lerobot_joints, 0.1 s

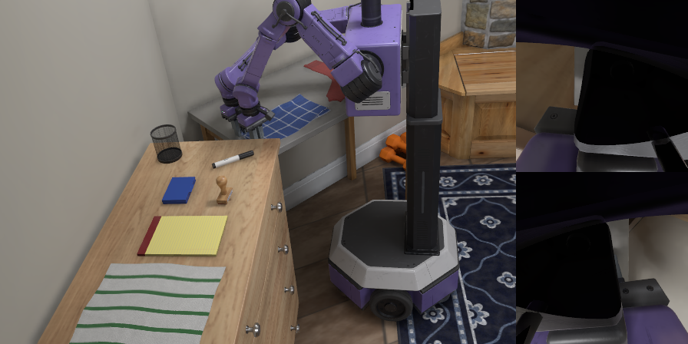R joints 93 -3 73 61 -50 -96 -48, 538 68 81, -4 -5 -100, 64 76 -6, 17. L joints 144 -13 10 112 24 -36 -28, 457 135 81, -4 -5 -100, -65 -76 6, 12. Torso joints 633. Base. Camera -42 1698 1093, 26 -78 -57, -97 -22 -14
{"right_j1.pos": 93.1, "right_j2.pos": -3.5, "right_j3.pos": 73.5, "right_j4.pos": 61.3, "right_j5.pos": -49.9, "right_j6.pos": -95.9, "right_j7.pos": -47.7, "right_grip.pos": 18, "left_j1.pos": 144.0, "left_j2.pos": -12.8, "left_j3.pos": 9.9, "left_j4.pos": 112.3, "left_j5.pos": 23.6, "left_j6.pos": -36.4, "left_j7.pos": -27.7, "left_grip.pos": 13, "t1.pos": 633.4, "forward.pos": 0.0, "left.pos": 0.0, "turn_left.pos": 0.0}

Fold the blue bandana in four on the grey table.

{"right_j1.pos": 93.0, "right_j2.pos": -3.8, "right_j3.pos": 73.1, "right_j4.pos": 60.6, "right_j5.pos": -49.2, "right_j6.pos": -97.0, "right_j7.pos": -47.6, "right_grip.pos": 10, "left_j1.pos": 143.2, "left_j2.pos": -12.4, "left_j3.pos": 10.0, "left_j4.pos": 111.8, "left_j5.pos": 23.8, "left_j6.pos": -37.3, "left_j7.pos": -27.6, "left_grip.pos": 7, "t1.pos": 632.7, "forward.pos": -0.1, "left.pos": 0.0, "turn_left.pos": 0.0}
